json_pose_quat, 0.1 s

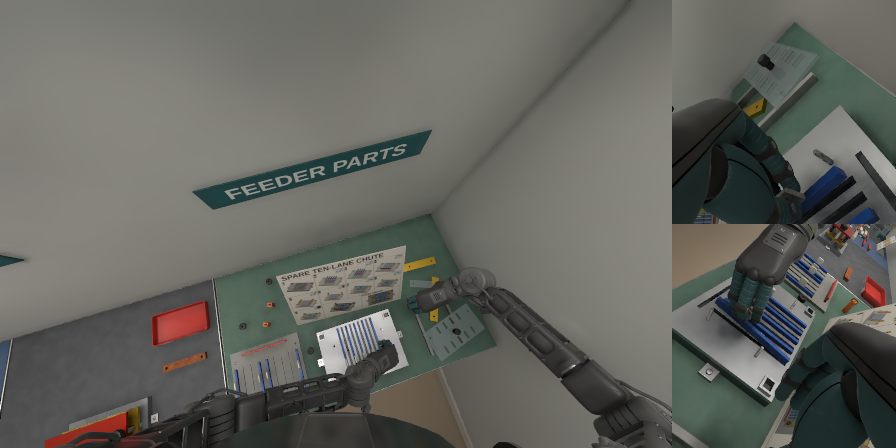R 251 -296 142, 0 0 -100, -38 93 0, 42, tips 15 19 124, 21 75 125, 4 76 125, -12 76 122. L 96 -161 63, 20 0 -98, -29 95 -6, 2, tips 15 -39 124, 21 -55 125, 4 -56 125, -13 -50 122. Base. Head 0 69. Camera 216 0 992, 36 0 -93, 0 -100 0
{"right": {"position": [0.251, -0.296, 0.142], "rotation": [0.000, -0.192, 0.981, -0.001], "gripper": 0.042, "thumb": [0.015, 0.019, 0.124], "index": [0.021, 0.075, 0.125], "middle": [0.004, 0.076, 0.125], "ring": [-0.012, 0.076, 0.122]}, "left": {"position": [0.096, -0.161, 0.063], "rotation": [0.099, -0.150, 0.984, -0.013], "gripper": 0.002, "thumb": [0.015, -0.039, 0.124], "index": [0.021, -0.055, 0.125], "middle": [0.004, -0.056, 0.125], "ring": [-0.013, -0.050, 0.122]}, "base": [0.000, 0.000, 0.000], "head": [0.000, 1.201]}

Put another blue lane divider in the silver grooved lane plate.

{"right": {"position": [0.251, -0.297, 0.142], "thumb": [0.015, 0.018, 0.124]}, "left": {"position": [0.096, -0.163, 0.060], "rotation": [0.131, -0.143, 0.981, -0.001], "gripper": 0.000, "thumb": [0.016, -0.046, 0.122], "index": [0.021, -0.051, 0.124], "middle": [0.004, -0.053, 0.124]}, "head": [0.002, 1.198]}
